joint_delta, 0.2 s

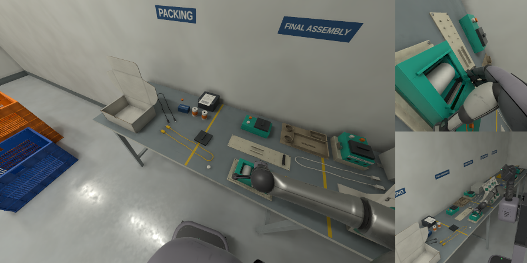R joints 89 60 65 134 -149 -81 92, 420 -158 45, 1 -17 -99, 99 -15 4, 81, tips 13 -14 101, 18 89 103, 3 86 106, -10 86 103. Torso joints 754. Base. Camera 124 21 623, 61 19 -77, 30 -95 0

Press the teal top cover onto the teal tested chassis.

R486492490487481510511493t497506501i500496501m500490500r501494501 B500500500
